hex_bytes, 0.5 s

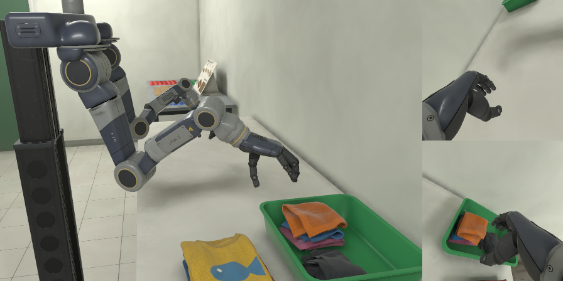R 155 376 843, 24 97 -3, 97 -24 -4, 77, tips 15 1 125, 21 93 126, 4 93 126, -12 93 122, -27 93 108. L -33 474 1539, 0 100 0, -90 0 43, 40, tips 15 -20 124, 21 -75 126, 4 -75 125, -12 -74 122, -28 -77 109. Base. Camera 1377, 0 31 95, 100 1 0

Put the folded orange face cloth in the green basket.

7F25A87436667EC8F73158008008008008008008008008008008008008008008007FE804800800800800956800800800800800800800800800800800800800800800800800800
